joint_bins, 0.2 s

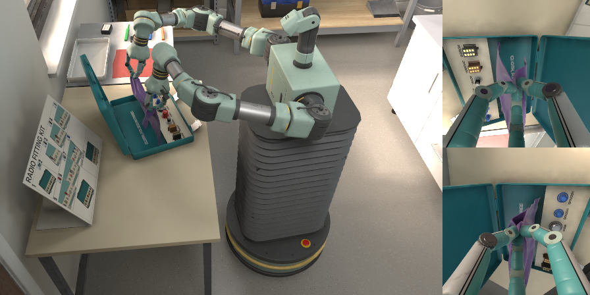R joints 95 46 -78 79 -130 107 15, 631 -322 194, 30 7 -95, -92 30 -27, 0, tips 0 -3 147, 9 10 147, -5 5 149. L joints 102 -6 -89 67 -134 114 78, 574 -95 192, 29 7 -95, 69 67 26, 0, tips 0 9 146, 1 -7 144, -8 -3 147. Torso joints 295. Base. Camera 562 1130 1259, -14 -67 -73, -98 20 2

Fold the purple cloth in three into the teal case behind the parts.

115 124 133 123 125 110 134 82 128 125 133 132 130 135 124 130 135 116 128 127 124 114 120 130 56 128 126 126 127 129 125 130 129 125 128 128 128 128
